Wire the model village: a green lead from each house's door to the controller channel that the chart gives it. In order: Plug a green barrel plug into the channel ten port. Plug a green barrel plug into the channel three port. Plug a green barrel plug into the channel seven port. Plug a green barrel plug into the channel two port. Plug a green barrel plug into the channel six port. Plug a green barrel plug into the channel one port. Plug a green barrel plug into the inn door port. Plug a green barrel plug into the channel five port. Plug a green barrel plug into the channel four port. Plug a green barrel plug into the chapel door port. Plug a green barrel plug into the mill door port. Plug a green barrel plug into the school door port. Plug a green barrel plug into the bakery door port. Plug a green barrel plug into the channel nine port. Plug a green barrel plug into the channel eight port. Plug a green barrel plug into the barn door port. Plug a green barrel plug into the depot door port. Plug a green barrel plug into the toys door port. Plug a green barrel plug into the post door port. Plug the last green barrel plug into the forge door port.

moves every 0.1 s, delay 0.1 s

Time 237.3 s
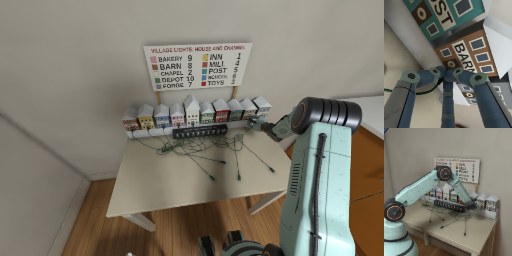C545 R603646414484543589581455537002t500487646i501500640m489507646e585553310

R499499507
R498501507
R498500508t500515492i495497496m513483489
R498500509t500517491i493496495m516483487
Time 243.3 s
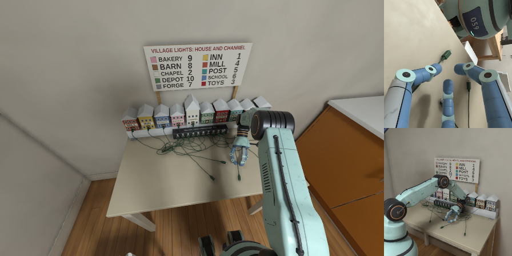C545 R569661339484557419414452483024t500480647i517510647m483510646e567571323

R499503478
R498506473
R498509475
R499511480
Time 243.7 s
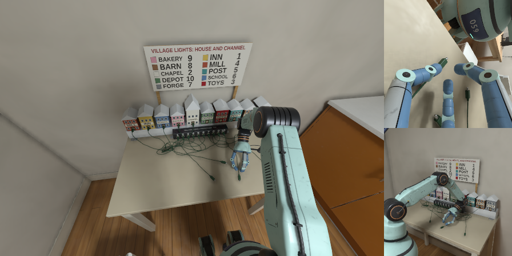C545 R568664329484557419414452483024t500480647i517510647m483510646e567565320

R499513486
R500512492
R500511496
R500507498
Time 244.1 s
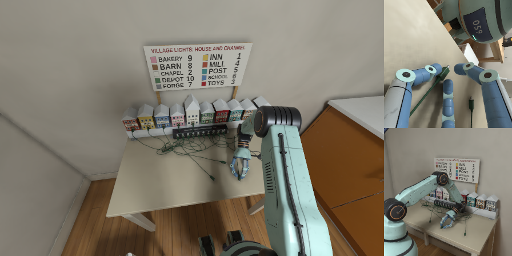C545 R568669324484557419414452484022t500482646i517510647m483510646e567566321

hold
R499503500501500500500
Rt500495502
Rt500498502i498498500m501499500
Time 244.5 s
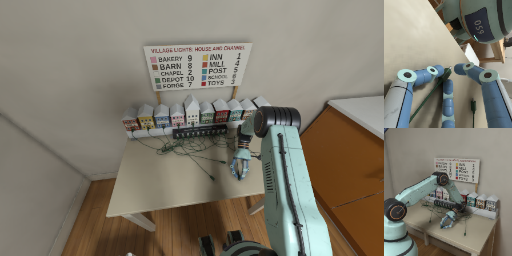C545 R569669324484557420413453483021t500484645i517510647m483510646e567566321

R498503500t500502501i496497500m504497500
R497503500i495497500
R497502500t500501501m504498500
Rt500502499i493496496m506496496
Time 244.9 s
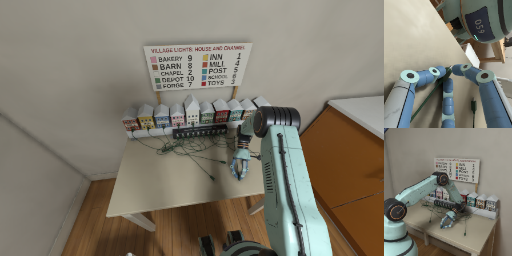C545 R568669324484558420413453483013t500487645i513507647m486509647e566566321

Rt500509495i486492490m515491490
Rt500512493i483490488m518488488
Rt500510494i490494493m513489491
Rt500508496i496498499m510490494
